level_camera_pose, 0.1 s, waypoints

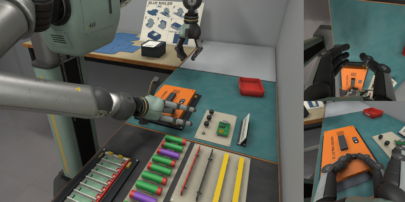R 50 420 682, 58 43 69, 76 -1 -65, 11, tips 0 -16 145, 23 99 132, 0 13 147, -23 102 130. L 159 344 990, 0 100 1, 91 0 -41, 26, tips 0 23 145, 23 -20 146, 0 -21 147, -23 -20 147. Base. Camera 467, -1 50 86, 100 1 0
R513605420558543569576499435011t500500500i500500500m500500500r500500500 L540586497500600501591500459026t500500500i500500500m500500500r500500500 B500500500

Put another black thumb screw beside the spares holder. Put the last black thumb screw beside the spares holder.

R513605420558543569576499435000t500508496i500497502m500487494r500495504 L540586497500600501591500459025t500501500r500501500 B499500500
